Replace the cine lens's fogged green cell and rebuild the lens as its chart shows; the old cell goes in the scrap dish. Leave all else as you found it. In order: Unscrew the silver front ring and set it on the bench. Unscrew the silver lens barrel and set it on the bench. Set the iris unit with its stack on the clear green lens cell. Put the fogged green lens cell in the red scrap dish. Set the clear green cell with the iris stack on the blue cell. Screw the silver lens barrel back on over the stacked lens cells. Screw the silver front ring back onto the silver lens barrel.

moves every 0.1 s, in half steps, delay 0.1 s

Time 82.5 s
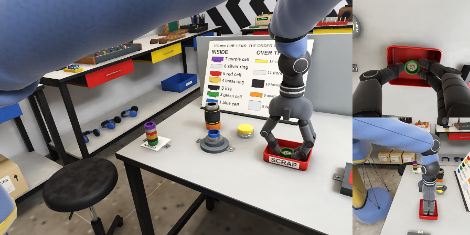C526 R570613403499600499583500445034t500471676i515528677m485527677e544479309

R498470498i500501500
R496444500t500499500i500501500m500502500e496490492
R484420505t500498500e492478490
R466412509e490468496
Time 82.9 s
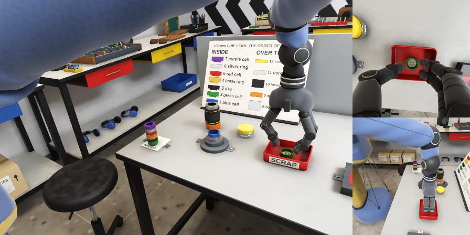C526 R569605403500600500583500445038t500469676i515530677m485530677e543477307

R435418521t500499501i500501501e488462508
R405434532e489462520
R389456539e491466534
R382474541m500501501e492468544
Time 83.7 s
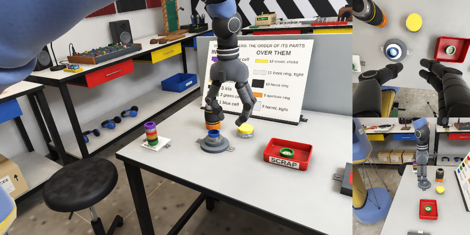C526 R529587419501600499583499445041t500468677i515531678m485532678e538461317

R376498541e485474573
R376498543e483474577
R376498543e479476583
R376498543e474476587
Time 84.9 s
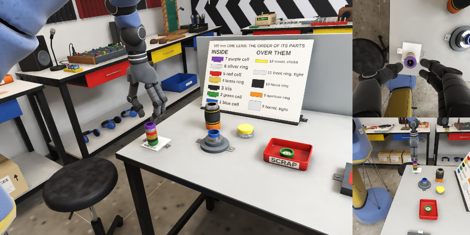C526 R466588442500600499583499445041t500468677i515531678m485532678e520443367

hold
hold
R494512500t500493500i500507500m500506500
R492526502
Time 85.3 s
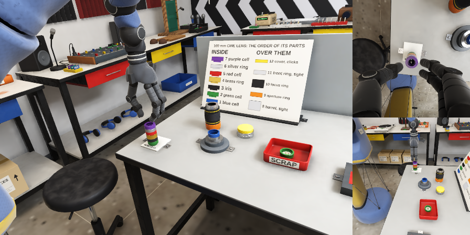C526 R465588442500600499583500445041t500468677i515531678m485532678e520443368

R494538502
R496546500
R496556498
R496558498e513544527
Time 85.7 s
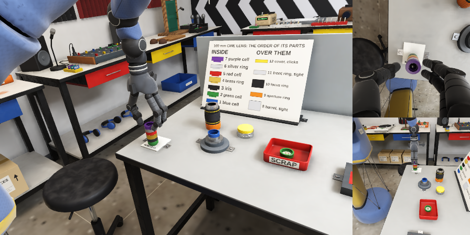C526 R465598442500600499583500445054t500461677i515538679m485537679e520447373

R498554498e513544523
R498546498e511536520
R498534498
R498524498
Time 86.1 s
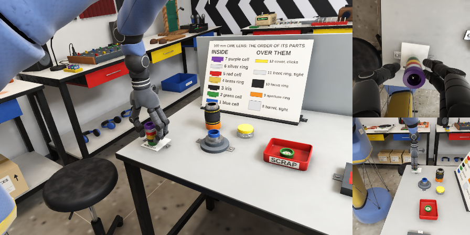C526 R465610442500600499583500445054t500461677i515538678m485537679e522455379

R496514498
R496506500
R498500500
hold
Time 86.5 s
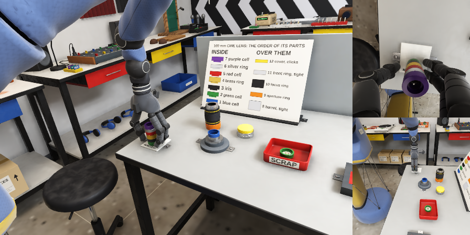C526 R464613442500600499583500445054t500461677i515538678m485537679e522457382

hold
R502496498500496500500t500505500i500495500m500495500
R506496496500492500500t500513500i500487500m500487500
Rt500513500i500487500m500487500
Rt500513500i500487500m500487500
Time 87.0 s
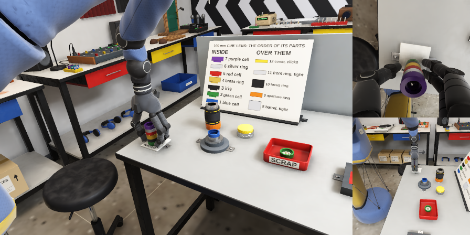C526 R465613442499600499585500447043t500467677i515533679m485532679e522457381

R498498500t500503499i500497499m500497499
Rt500507496i500495497m500495497
Rt500512495i500491496m500491496
Rt500513495
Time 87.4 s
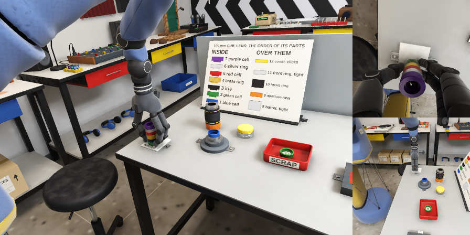C526 R466613442499600499585500448030t500473677i515526678m485525678e522457380

Rt500513496i500490497m500490497
R498494498
R498480498
R500466500
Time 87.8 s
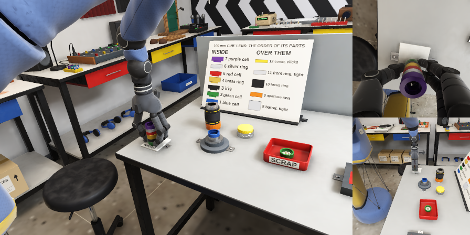C526 R466613442499600499585500448029t500474676i515526678m485525678e522457380

R506450498
R518440495e510478452
R544436490500502500500e519484433
R567442485e525488421
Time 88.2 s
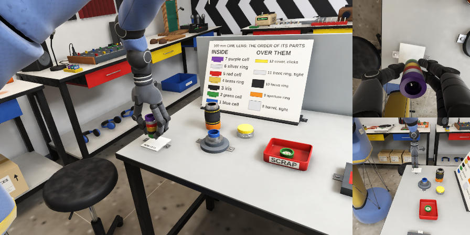C526 R468603441499600500585500448029t500474676i515526678m485525678e523452373

R581454483e527498421
R591468482498502498500e527508427
R595478482
R597486480500502498500
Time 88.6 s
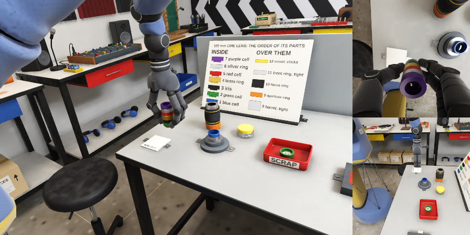C526 R485594438499600500584501446029t500474676i515526678m485525678e529451355

R597492480500502498500
R593494480
R581496485
R567496485500502498500e515522467
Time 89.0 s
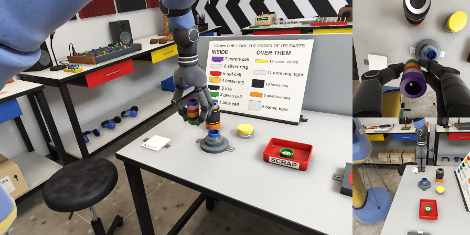C526 R507592434499600500584501446029t500474676i515526678m485525678e533454341

R554498488
R538500492
R518500495
hold
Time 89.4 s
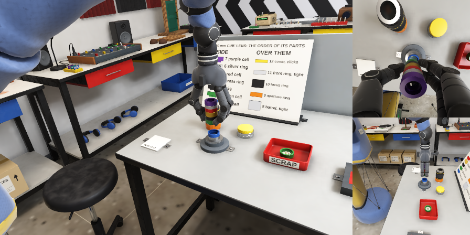C526 R519593431498600500583501445028t500474676i515526678m485525678e536457335

hold
hold
hold
hold
hold
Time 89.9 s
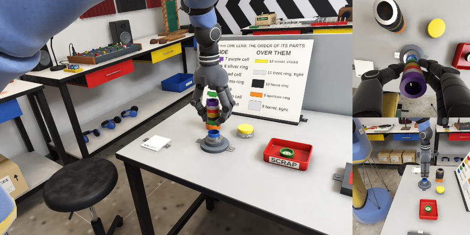C526 R520593431499600500583500445028t500474676i515526678m485525678e536457335

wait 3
R496506500
R496516500
R496522500
R496524500
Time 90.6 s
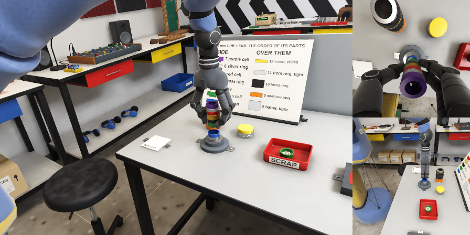C526 R519596431499600499583500445028t500474676i515526678m485525678e536458336

R498524498
R498520498
R498514498
R498508498
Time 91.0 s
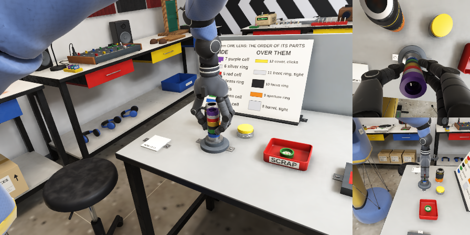C526 R519602431499600499583500445028t500474676i515526678m485525678e536460338

R498504498
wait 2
Rt500506498i500495499m500495499
R498496500t500501500i500499500m500499500
Rt500499500i500502500m500502500
R496496498t500498500i500503500m500503500
R496494498t500496500i500504500m500504500
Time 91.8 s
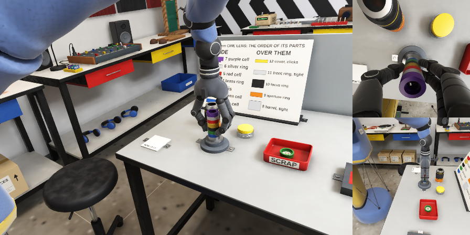C526 R519603431499600500583500445031t500473676i515527678m485526678e537460339

R498490498t500492500i500508500m500508500
R498472498t500489500i500510500m500510500
R498450500e495488486
R498426500i500504500e491480482
